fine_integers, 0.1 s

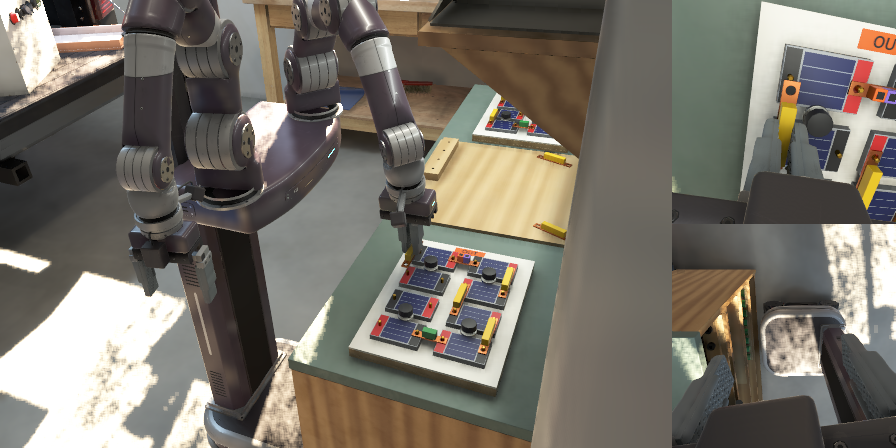R 101 -423 158, 0 1 -100, -99 -17 0, 94. L 386 -93 83, 5 10 -99, 100 -3 5, 11. Base. Camera 681 -1010 782, -37 75 -56, 91 40 -7
10119,-42286,15803,-23968,20175,65,9400,38612,-9276,8268,-22204,-21611,-1645,1079,0,0,0

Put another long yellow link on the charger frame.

10141,-42285,15797,-23980,20185,54,9400,38691,-8871,7498,-22096,-21694,-1645,1,0,7,0
